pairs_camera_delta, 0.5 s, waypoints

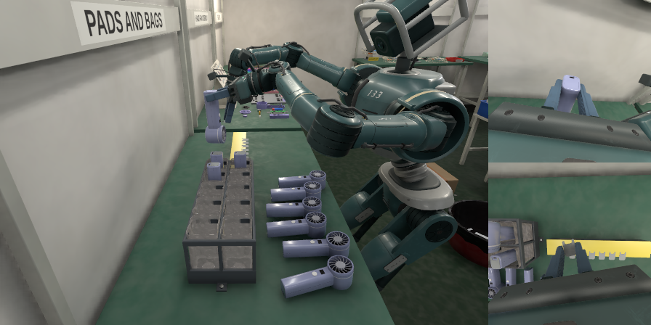R -60 -161 1054, -24 89 39, -22 -44 87, 22. L -95 -196 857, -93 20 30, 18 -45 88, 29. Base. Camera 1351, -2 -89 -45

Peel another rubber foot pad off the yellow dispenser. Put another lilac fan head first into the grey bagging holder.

R: position x=-1 y=-1 z=-5 rotation rx=+0.0 ry=-0.1 rz=+0.0 grip=-6 | L: position x=-9 y=+5 z=+1 rotation rx=+0.3 ry=-0.7 rz=+2.4 grip=-9 | base forward=-1 left=+0 turn_left=+0.0
